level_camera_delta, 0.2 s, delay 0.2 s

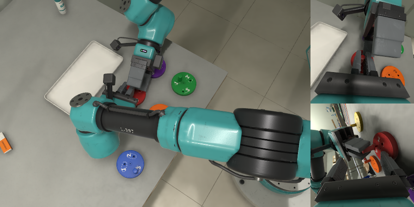R -58 751 363, -28 35 -89, 11 94 33, 89. L -88 764 351, 29 46 84, 95 0 -32, 10. Camera 819, -1 93 38, 100 1 0

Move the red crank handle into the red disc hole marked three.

R501510500501500499505 L506501475500500500490
